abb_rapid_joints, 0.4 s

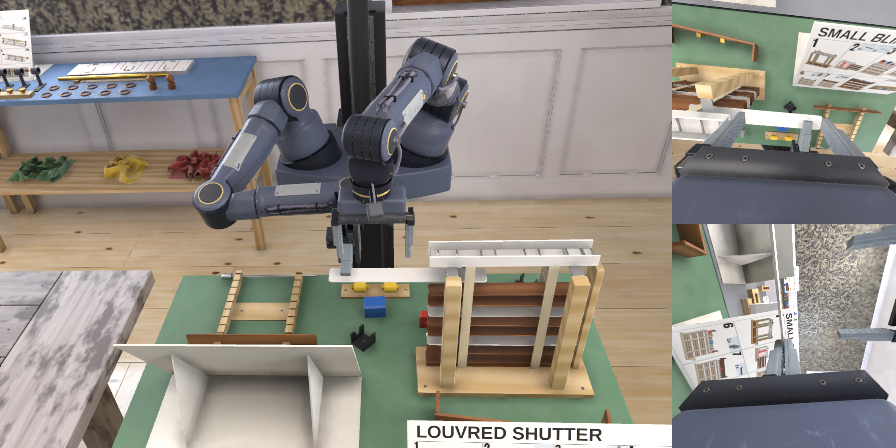R joints 29 103 67 111 -14 -89 -4, 584 -16 261, 99 0 -13, 13 0 99, 2. L joints -21 63 -3 33 -16 91 21, 635 43 358, 0 0 -100, 0 -100 0, 110. Torso joints 583. Base. Camera 1456 75 1019, -80 -9 -59, -7 100 -7
T_ROB_R: MoveAbsJ [28.8,102.7,67.1,111.1,-14.1,-88.7,-4.4], vmax, fine, tool0;
T_ROB_R: g_MoveTo 1.8;
T_ROB_L: MoveAbsJ [-21.3,62.7,-2.8,33.3,-16.4,91.0,20.5], vmax, fine, tool0;
T_ROB_L: g_MoveTo 110.0;
Set_torso [583.2];
Set_base [0.0,0.0,0.0];

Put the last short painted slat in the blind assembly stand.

T_ROB_R: MoveAbsJ [13.4,104.4,66.5,100.7,-10.8,-93.6,-0.1], vmax, fine, tool0;
T_ROB_R: g_MoveTo 0.0;
T_ROB_L: MoveAbsJ [-21.3,62.6,-2.8,33.3,-16.4,91.1,20.5], vmax, fine, tool0;
Set_base [0.0,-0.2,0.0];
